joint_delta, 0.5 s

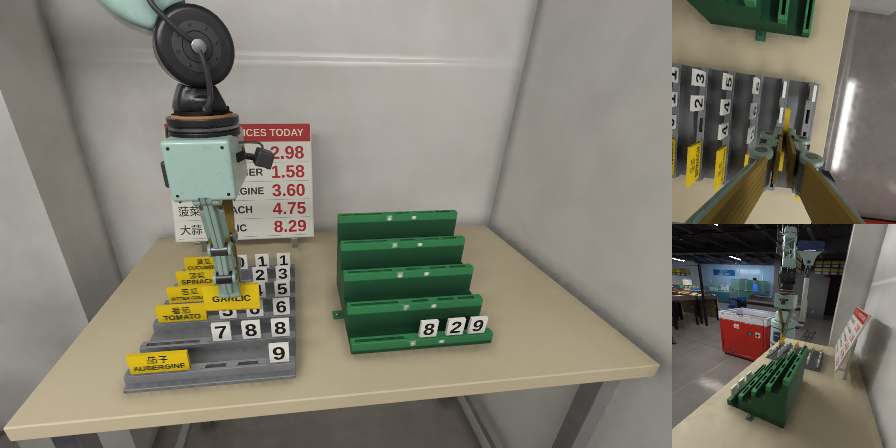R joints -22 27 111 0 41 22, 668 250 143, 1 0 -100, 0 -100 0, 5. Torso joints 24. Base. Camera 783 -219 456, 11 90 -41, 99 -12 1

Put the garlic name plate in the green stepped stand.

R537579364494545467495
